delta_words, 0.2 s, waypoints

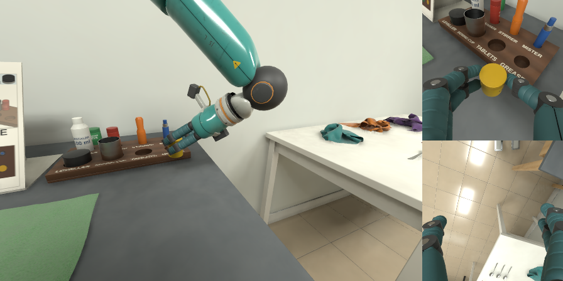R 341 -132 -34, 0 100 0, -70 0 72, 126, tips 0 -75 146, 12 74 147, -12 74 147. L -84 147 379, -74 56 37, 44 -1 90, 30, tips 0 25 146, 12 -22 147, -12 -23 147. Base. Head 46 21. Camera 1079, 0 35 94, 100 0 0

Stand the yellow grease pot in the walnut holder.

R right 0 L left 10 away 36 cw 7 close 15t500493498i500507498m500505499 B500500500
